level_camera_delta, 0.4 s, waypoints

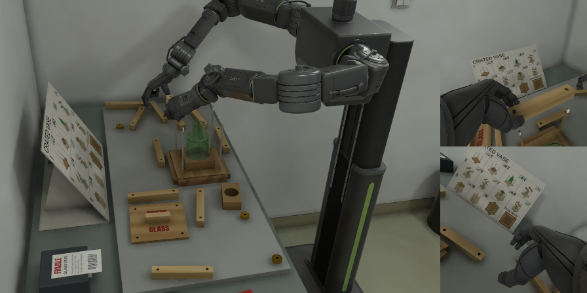R -179 798 1537, 4 99 -17, -97 0 -25, 53, tips 12 7 104, 20 72 105, 5 72 105, -9 34 55, -18 33 50. L -91 691 1276, -13 86 49, 96 0 27, 17, tips 12 -23 104, 20 -52 105, 5 -52 105, -9 -36 47, -18 -35 43. Base. Camera 1788, 3 53 85, 100 -5 0

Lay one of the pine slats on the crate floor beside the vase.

R500500500500500500501t500500500i500500500m500500500r500500500l500500500 L515630503500503500485t501483495i499510497m499508497r500500500l500500500 B500500500
